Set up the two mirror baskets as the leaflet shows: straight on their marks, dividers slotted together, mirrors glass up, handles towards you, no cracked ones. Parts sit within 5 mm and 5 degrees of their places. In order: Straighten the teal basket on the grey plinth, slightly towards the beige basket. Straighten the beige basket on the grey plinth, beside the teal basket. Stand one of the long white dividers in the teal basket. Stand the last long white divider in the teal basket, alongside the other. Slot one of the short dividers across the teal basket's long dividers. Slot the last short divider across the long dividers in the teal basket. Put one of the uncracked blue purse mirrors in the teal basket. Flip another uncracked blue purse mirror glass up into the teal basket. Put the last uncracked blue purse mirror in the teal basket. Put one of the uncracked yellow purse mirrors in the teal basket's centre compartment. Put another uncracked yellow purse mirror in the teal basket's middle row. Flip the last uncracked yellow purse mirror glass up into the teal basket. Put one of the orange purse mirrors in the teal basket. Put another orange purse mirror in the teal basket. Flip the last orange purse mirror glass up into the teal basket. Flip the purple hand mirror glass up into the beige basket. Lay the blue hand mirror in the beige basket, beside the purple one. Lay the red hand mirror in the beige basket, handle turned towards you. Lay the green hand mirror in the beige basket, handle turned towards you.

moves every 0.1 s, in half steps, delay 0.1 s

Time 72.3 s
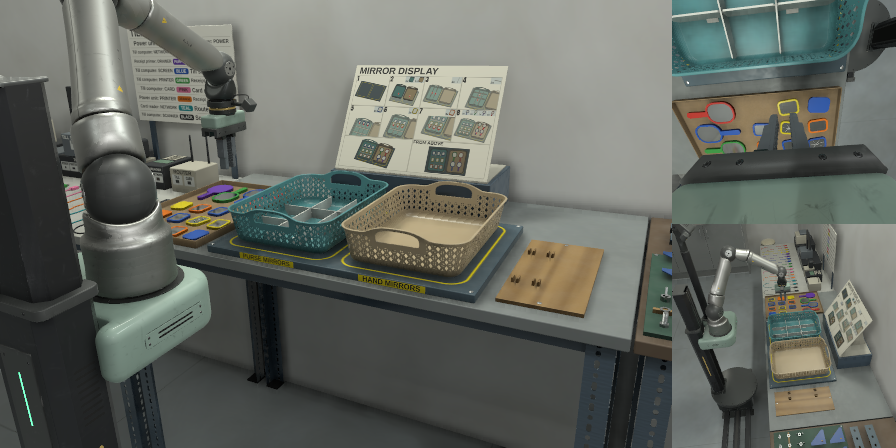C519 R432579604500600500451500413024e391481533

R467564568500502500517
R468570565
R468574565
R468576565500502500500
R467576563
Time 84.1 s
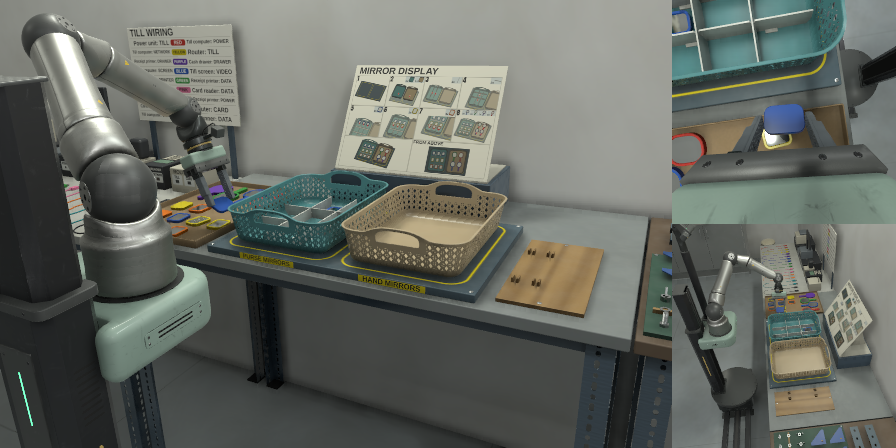C519 R429600599530593480445499416060e369500544

R551472530524498537500
R551472530524498537500
R551472530524498537500
R550472528524498540500
R550472528524498540500
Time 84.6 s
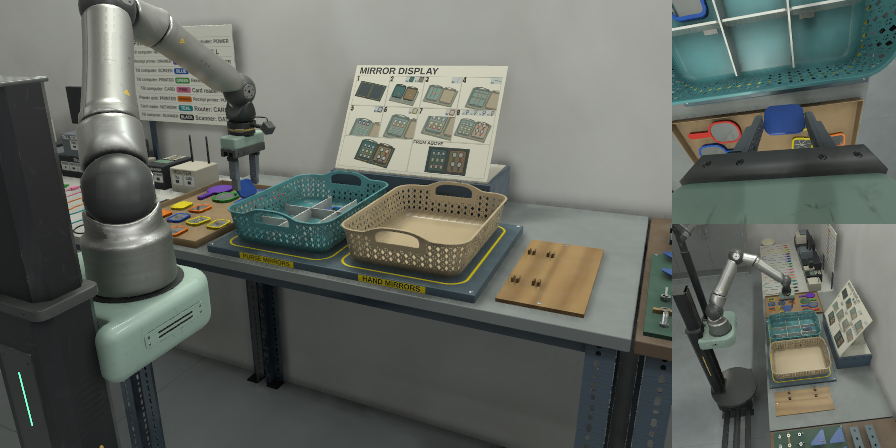C519 R444592607490599505447500415060e404487544

R553472529524498537500e587506508
R551476527522498538500e585518515
R550484528524498540500e589528517
R553488529524498540500
R551494527522498538500
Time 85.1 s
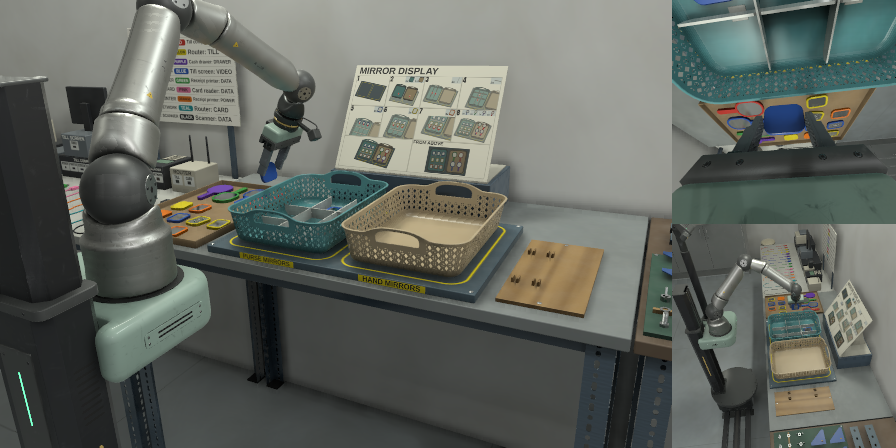C519 R457586615459588524449500414060e423490547

R551502527522498538500
R550512525521498539500
R548540522519498536500
R540566518517500530500
R523572511511500519500
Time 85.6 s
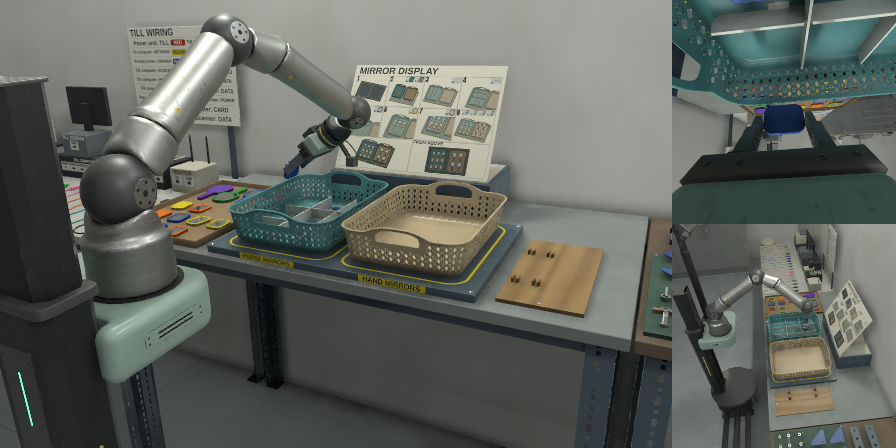C519 R472589622431561538451500413060e450508552

R508562504
R501536502
hold
R499500498
hold
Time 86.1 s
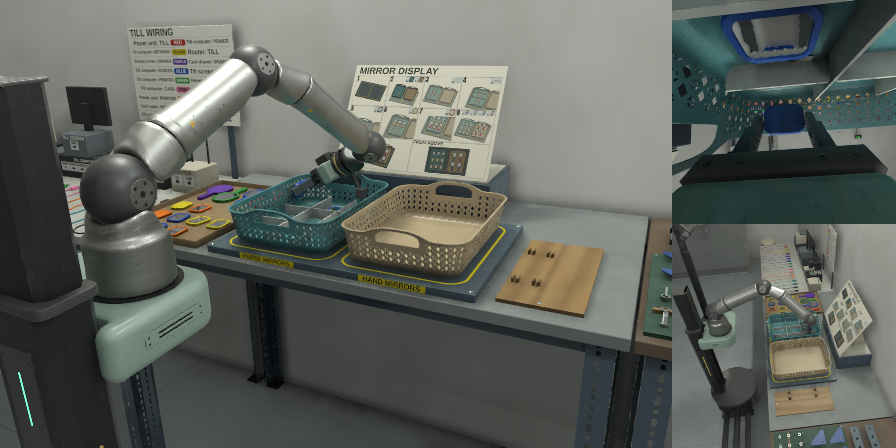C519 R475601623426553541452500413060e458520554

R500504500
R500524500e500518510
R500542500
R502536499498500497500
R508522494495500489500
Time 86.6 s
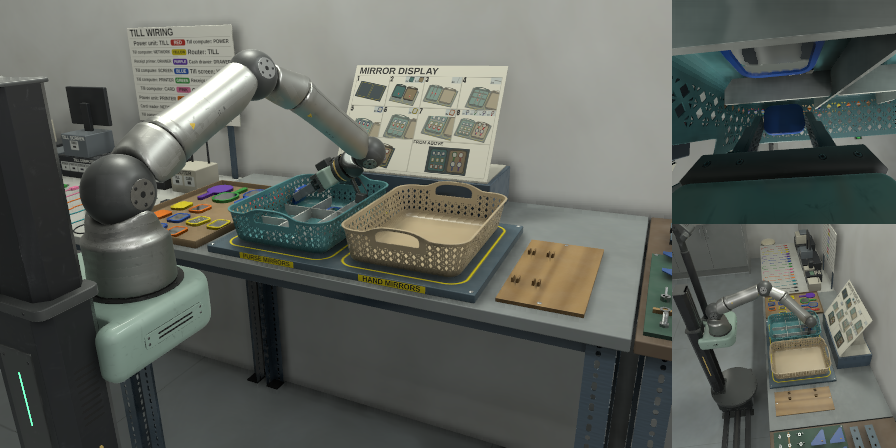C519 R475606623426553541452500413060e458523556

R514512492488500477500
R519508489481500467500
R519510489478500462500
R517512490479500461500
R514512492478500459500
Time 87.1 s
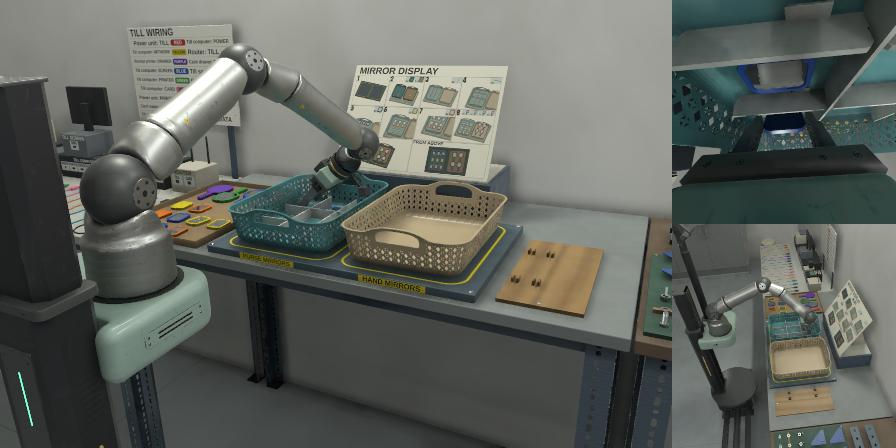C519 R479610621441574533452500413060e451518558

R511512495476500460500e431486520
R509512496478500459500e429494524
R506512495478500459500
R505512496476500460500
R505512496478500462500
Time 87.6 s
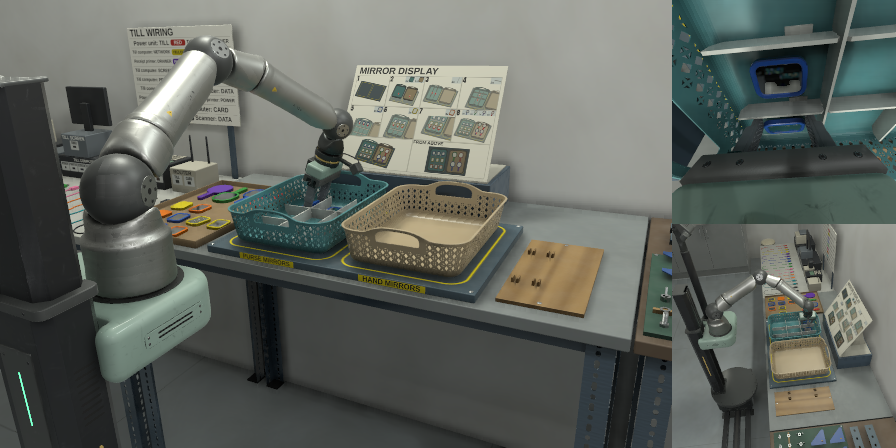C519 R482613619477597513451500413060e429515564

R503510500481500467500
R502506499487500475500
R500504500492500486500
hold
R500502500
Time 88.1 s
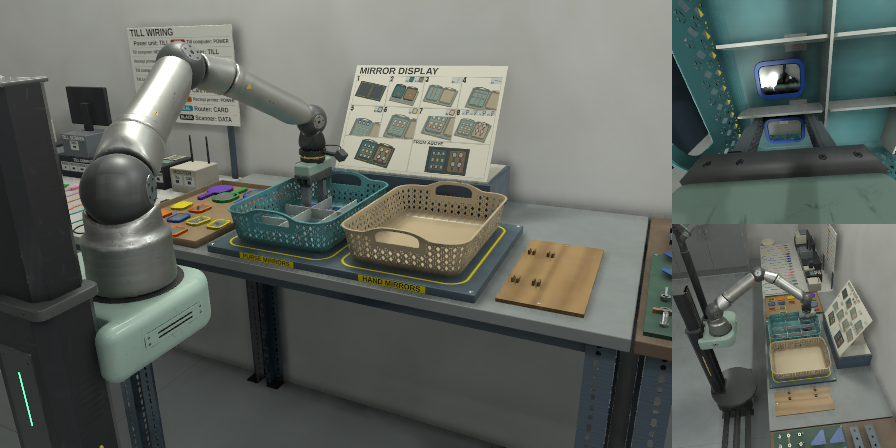C519 R483614619499600500451500413060e419518567

hold
hold
R500502500500500500506
hold
hold
hold
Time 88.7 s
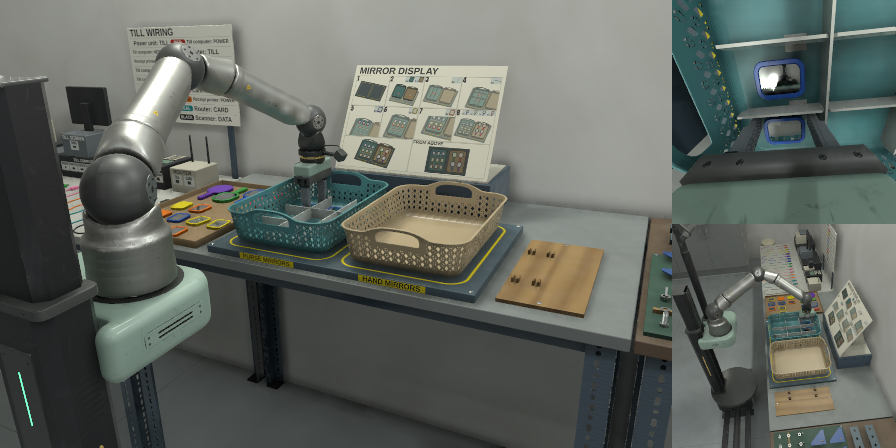C519 R483615619500600500451500413066e419518567

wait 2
R500466500
R494432499500500500507
R471420501500498500500e469458481
R444424504e449456477
R420434506500498500500
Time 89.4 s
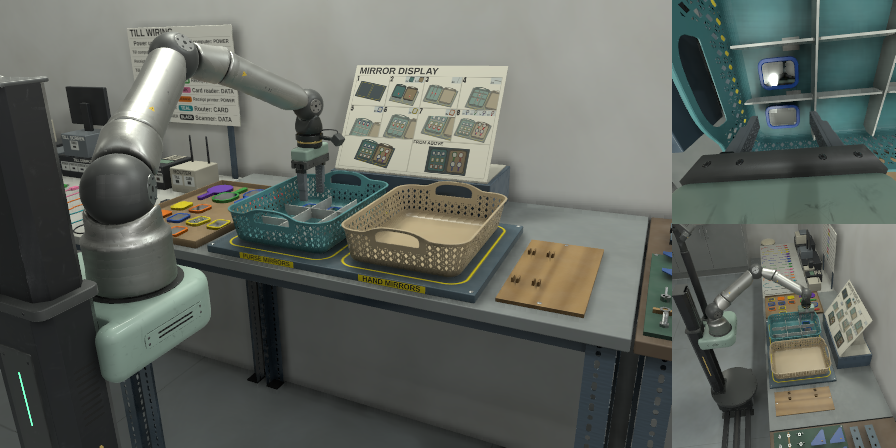C519 R479601619500600500452500412073e413509563

R409452504500496500500
R400476505
R395496509498496501500
R394512507
R396522506500496500500e435500485
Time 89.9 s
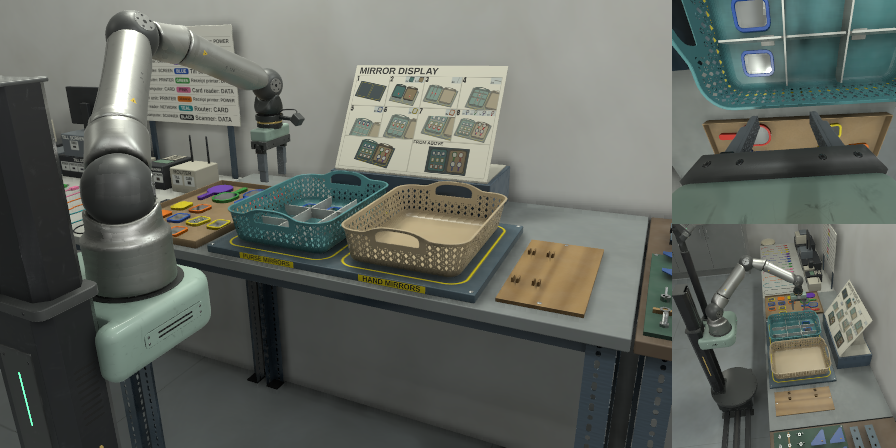C519 R455592620500600500454500411073e399501557

R396528506
R396530506500496500500
R399528506500496500500
R397528505
R397528508500496500500
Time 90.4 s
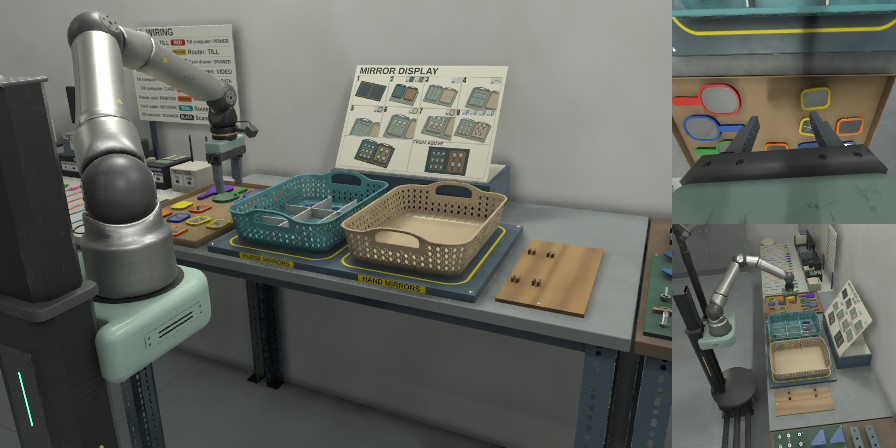C519 R426599622500600500458500409073e383502552

R399528506
R397530505500496500500e447522489
R403532506500496500500e450526492
R430538506
R465542503
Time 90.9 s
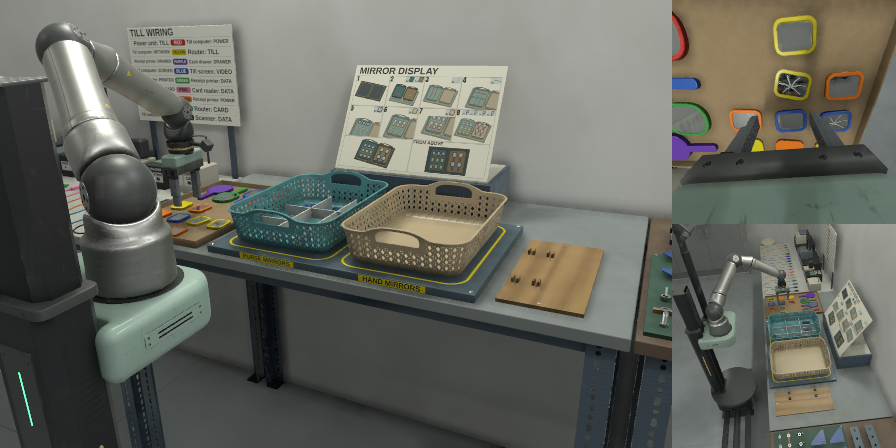C519 R395609624500600500461500408073e367508549

R486528501
hold
hold
hold
hold
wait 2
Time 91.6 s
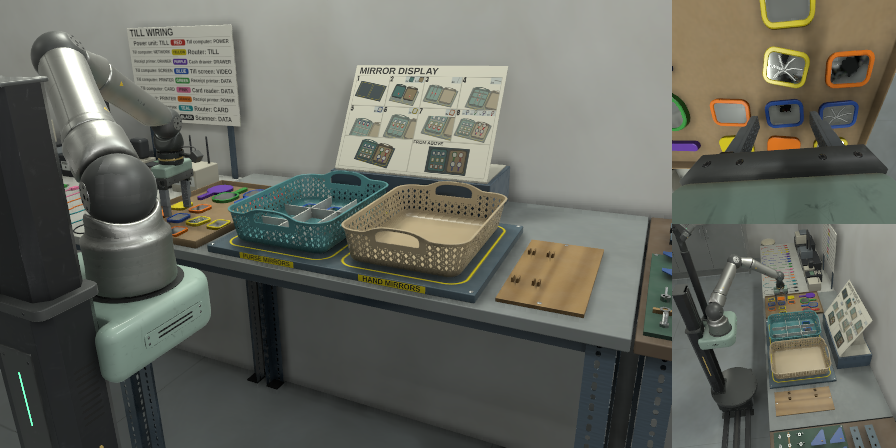C519 R392614624500600500461500408073e366510550

R502500499
hold
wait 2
R500512500
R499524498
R499524498
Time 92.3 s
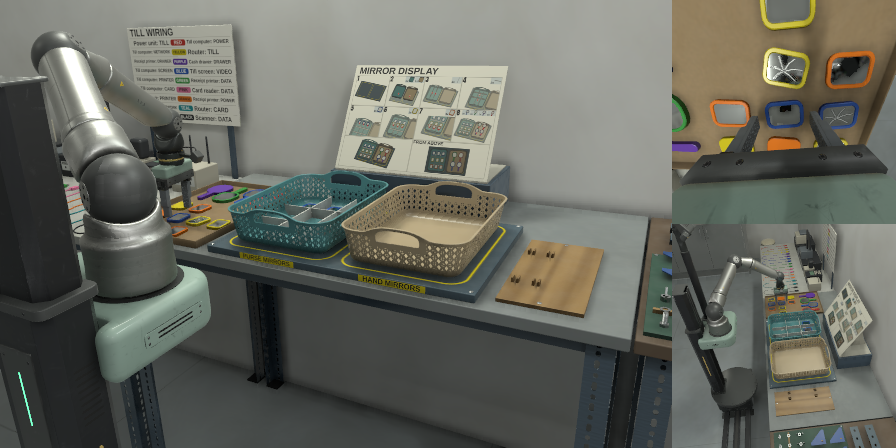C519 R393615624500600500461500408073e366510550

R502518499
R502510499
R500504500
hold
hold
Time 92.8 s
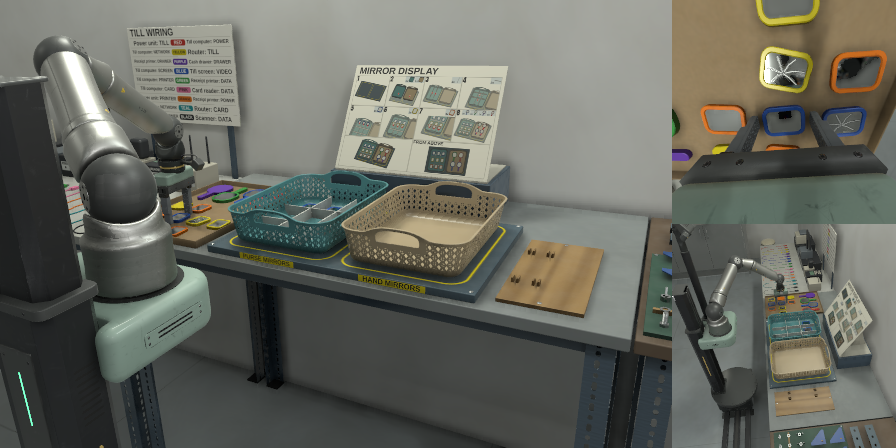C519 R393619624500600500461500408073e366512551

R500500500498500501483
hold
R500500500
hold
hold
hold
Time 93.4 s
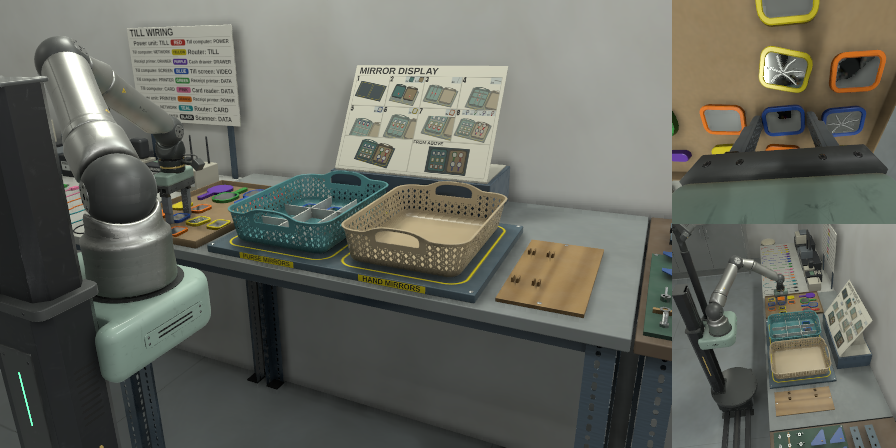C519 R393619624499600500461499408060e367512552

hold
R500500500502500499495
hold
hold
hold
R506468498
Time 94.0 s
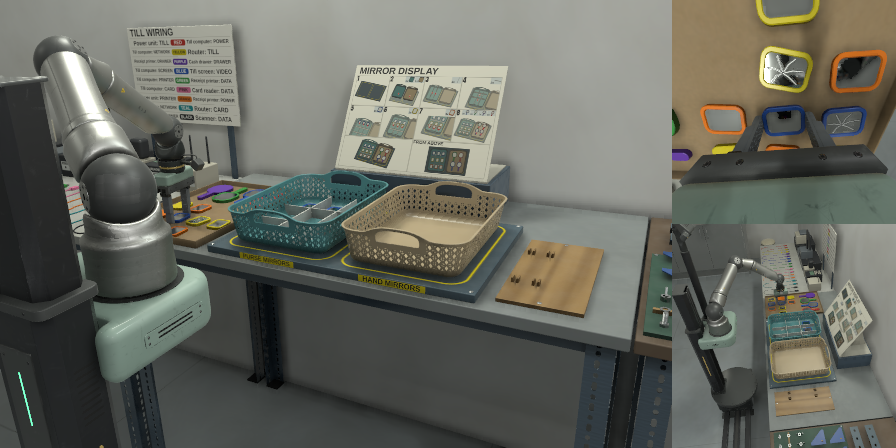C519 R393619624500600500461500408059e366512551

R518436497
R552438490
R586456485498502501500e534472500
R602464484
R602464484499502498500
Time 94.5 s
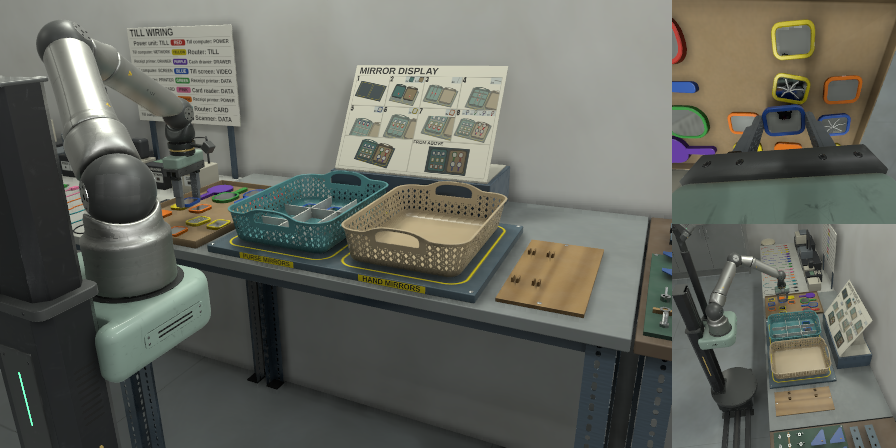C519 R407606621499600500460500408059e374503549

R603466482499504498500
R603466482
R603466482500502500500
R602466484500504500500
R603470482e549494509
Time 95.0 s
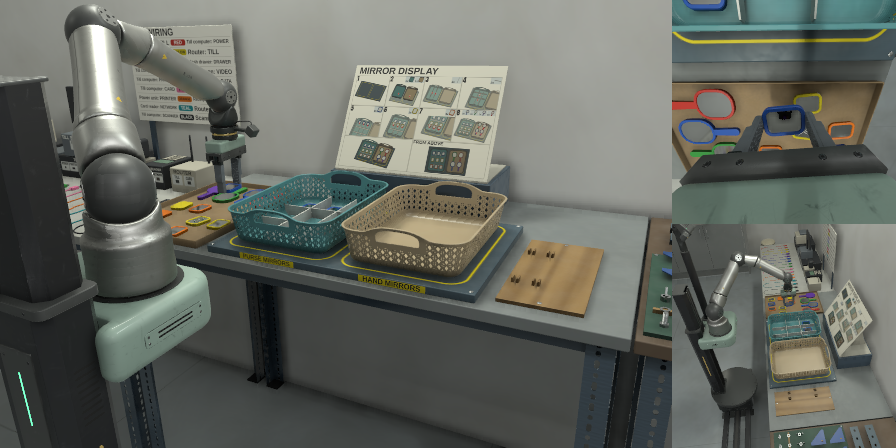C519 R432597617500600500458500409059e386498551

R603476482500502500500e550500511
R605484481e555504515
R608494482500504500500
R608504482
R608510482502502499500
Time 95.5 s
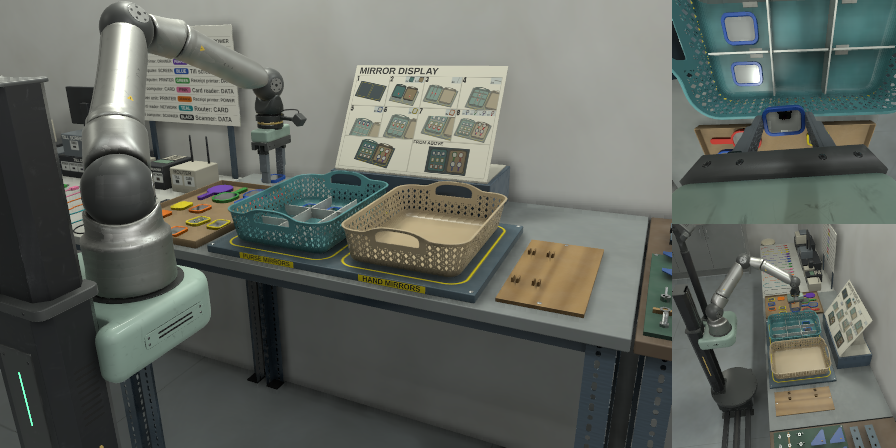C519 R462591612499600500455499410059e401498554

R608514482500504497500
R606514483
R606516483500502500500
R606518483e575538515
R605522481502504499500e574542513
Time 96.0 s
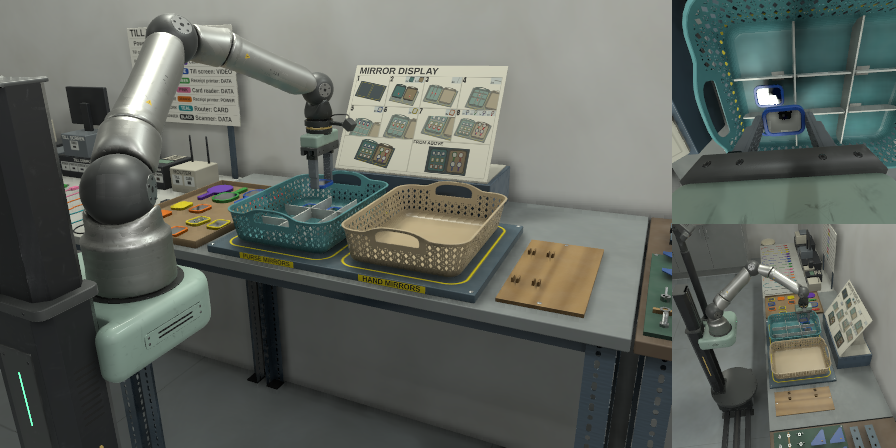C519 R492595607500600499453499412059e422505559

R596528483e573542509
R561540488
R524550495500500500500
R503534500
hold
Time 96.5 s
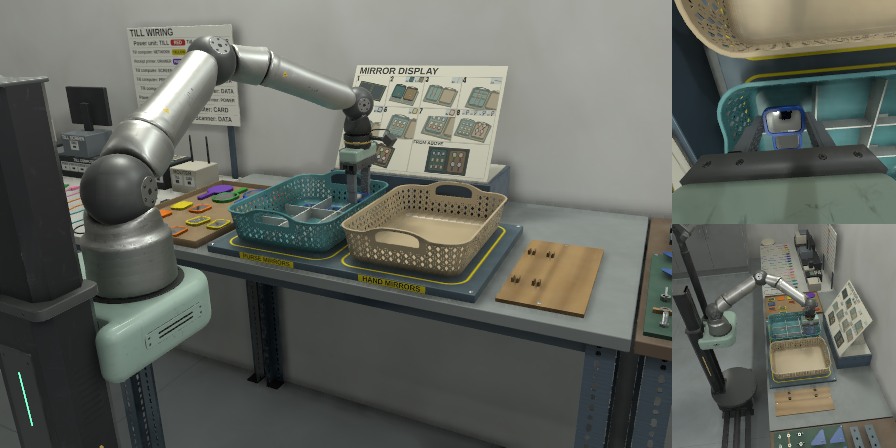C519 R512605603500600500452500412059e437515562

hold
hold
R500522500
R502542499
R502542499
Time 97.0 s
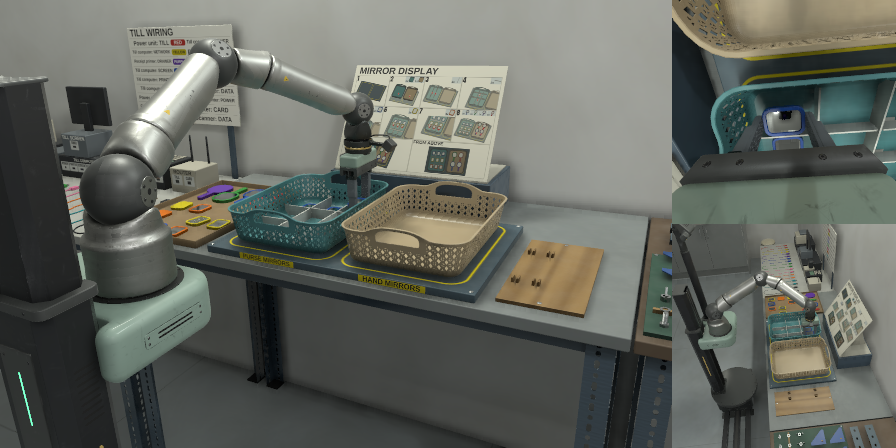C519 R512608603500600500452500413059e438517563

R500528500
R500514500
R500504500500500500510
R500500500500500500506
hold
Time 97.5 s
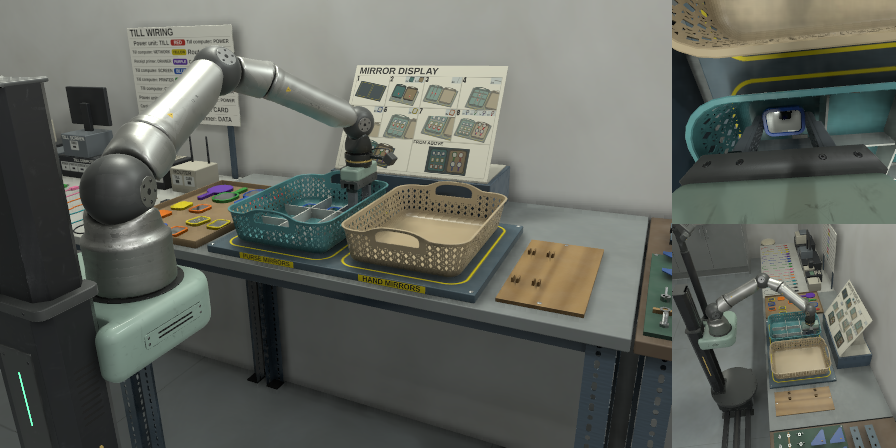C519 R512614603500600500452500412061e439520564

hold
hold
hold
R500468500
R494438499500496500507
R471438501500472500500
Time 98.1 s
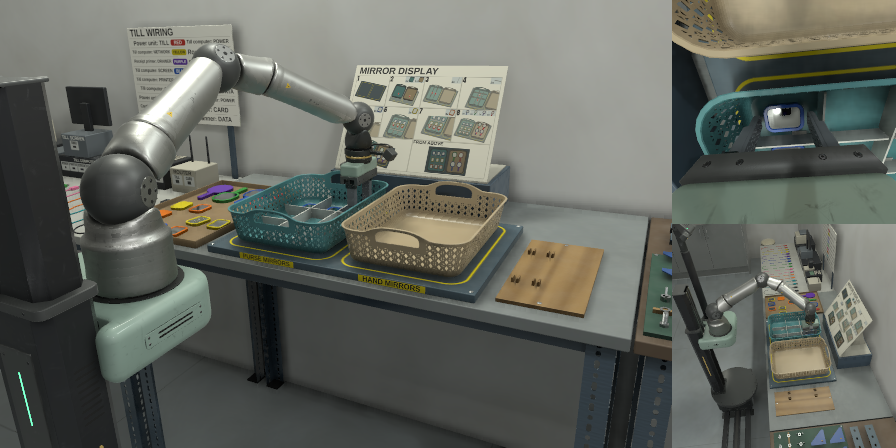C519 R512610603500600500452500412065e438518563

R448454503500446500500e459452485
R436468504500436500500e457454484
R435478502500434500500e462456481
R435482502500432500500e466458480
R434480504500432500500
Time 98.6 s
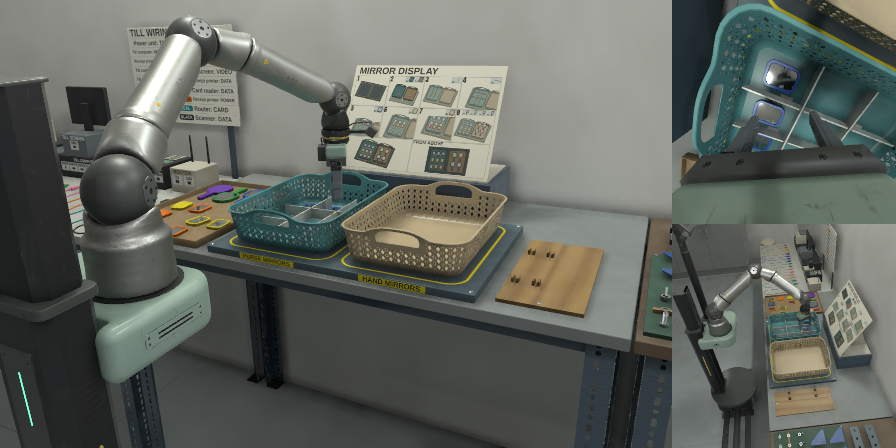C519 R497599604500600500504500400072e429505558

R434480504498432501500
R436482504498432501500
R435482502500432500500
R434484504500432500500
R434486504500432500500
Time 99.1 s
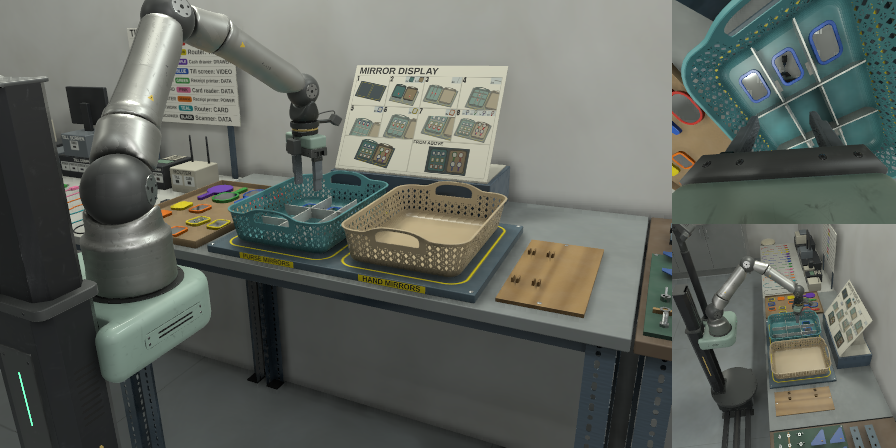C519 R478594604500600500565500424072e421494551

R434488504500432500500
R435490502500432500500e478478479
R436494504500432500500
R434498504498432501500
R435498502500434500500
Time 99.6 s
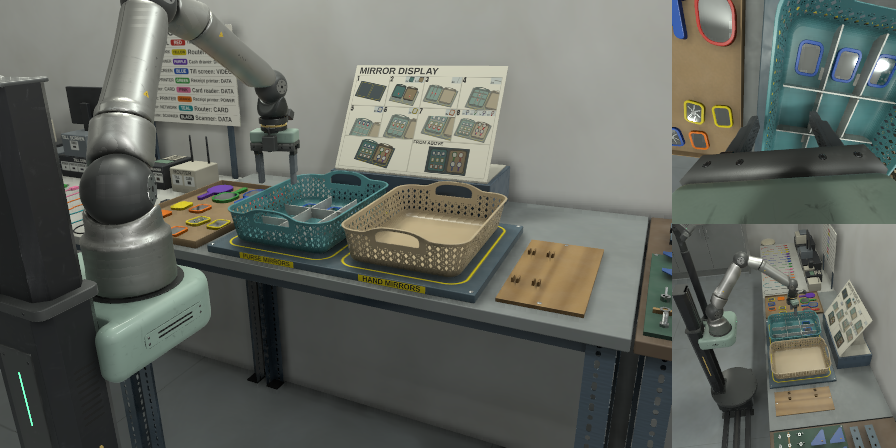C519 R460592606500600500598500481072e415486543

R434502504500434500500
R434506504500432500500
R435516502500432500500
R435524502500432500500
R434534504500432500500
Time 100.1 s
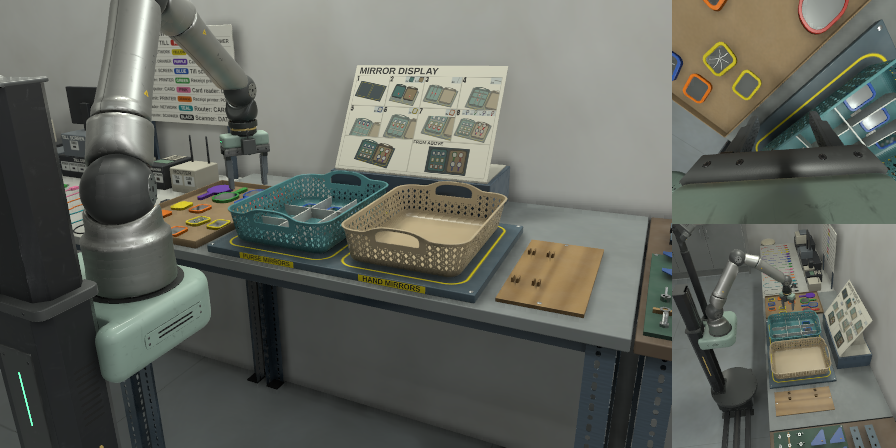C519 R440595606500600500586500551072e412482539

R434544504500432500500
R435554502500434500500e488516521
R441560503500438500500e489522525
R457560502500456500500e495524528
R478552501500476500500e499524526
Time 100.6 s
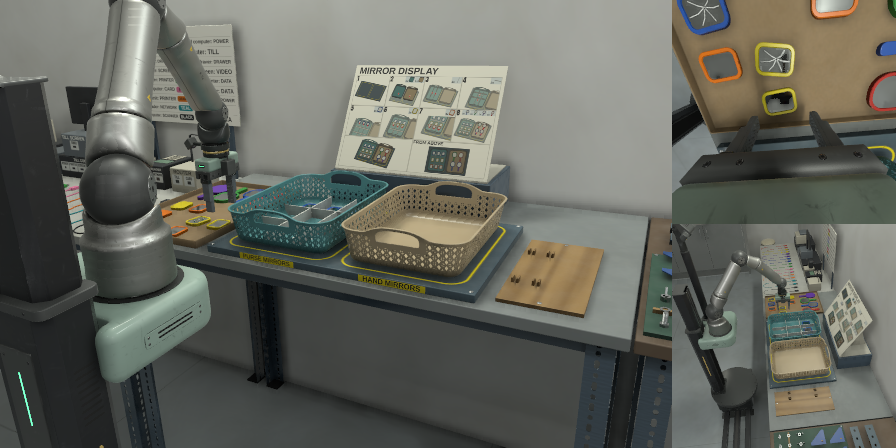C519 R424608607500600500546500589072e410486543

R491530501
hold
hold
R500500500
hold
hold
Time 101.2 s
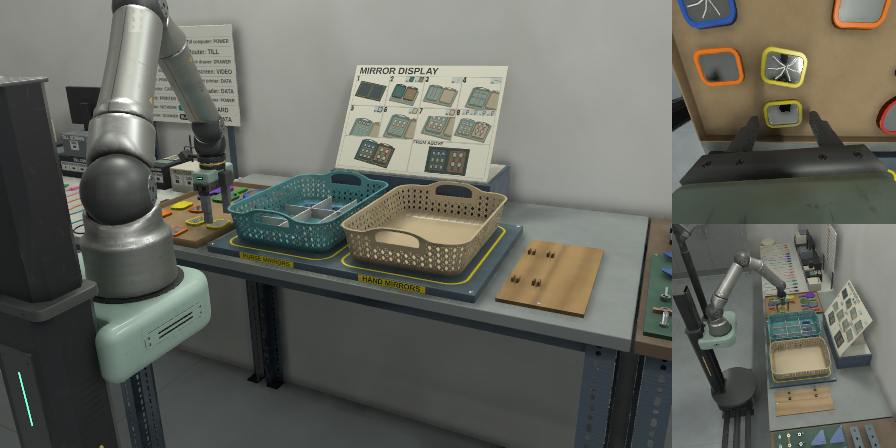C519 R422614607500600500540500592072e410489547

R500512500
R499522498
R499524498
R502518499
hold
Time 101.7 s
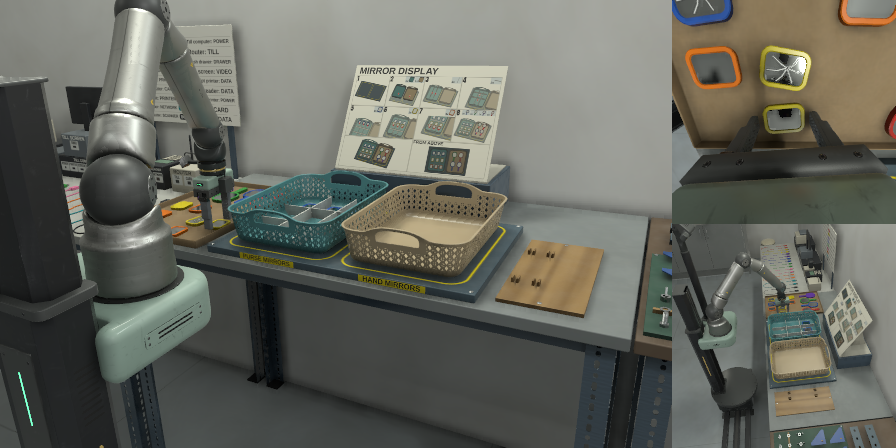C519 R422618607500600500540500592072e410491548

R500502500
hold
hold
R500500500500500500483
hold
hold
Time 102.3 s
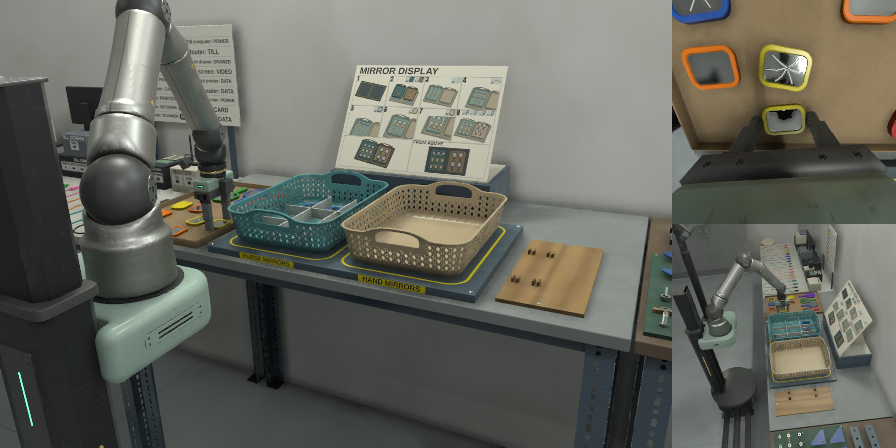C519 R422619607500600500540500591060e410492549

hold
R500500500500500500495
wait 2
R504466499
R510434497
R535422490
R559424482498502501500
